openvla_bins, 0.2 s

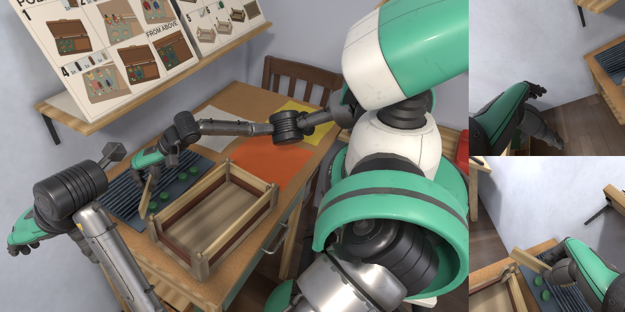R -236 85 871, -10 79 60, -99 -10 -4, 4, tips 15 37 125, 21 55 126, 4 55 125, -13 66 121, -28 69 109. L -287 155 548, 0 76 65, 94 22 -25, 96, tips 15 12 123, 21 -106 124, 4 -106 125, -13 -107 122, -28 -104 102. Base. Camera 1585, 0 -76 -65

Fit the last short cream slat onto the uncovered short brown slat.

137 137 119 129 107 111 0 128 128 128 128 128 128 128 128 128 128 128 128 128 128 128 128 128 128 128 128 128 255 128 128 128 128 128 128 128 128 128 128 128 128 128 128 128 128 128 128
